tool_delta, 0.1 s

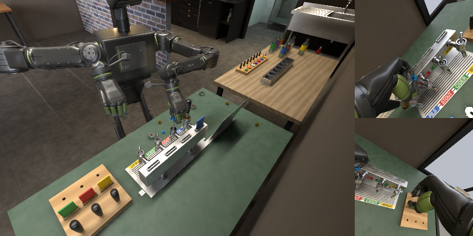R -192 453 493, 1 100 0, 58 0 -82, 8, tips 15 30 125, 15 64 125, 6 43 74, -9 40 66, -22 39 59. L 8 576 591, -1 100 0, -47 0 88, 6, tips 17 -32 106, 18 -60 108, 7 -45 63, -10 -43 56, -22 -42 51. Base. Camera 1590, 2 69 73, 100 -3 0

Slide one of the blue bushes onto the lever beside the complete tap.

R500500500500500500501t500499500i500500500m500500500r500500500l500500500 L499500501501500500494t499497498i501508495m500500500r500501500l500500500 B500500500
